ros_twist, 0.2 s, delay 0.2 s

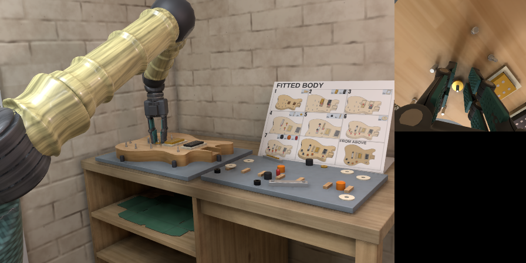R 857 42 962, 0 0 -100, 36 -93 0, 24. Camera -277 -815 1257, 84 51 -20, 50 -86 -6

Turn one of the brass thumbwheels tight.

twist: {linear: {x: -0.025, y: 0.015, z: -0.001}, angular: {x: 0.01, y: 0.02, z: 2.13}}
gripper: {position: 0.024}
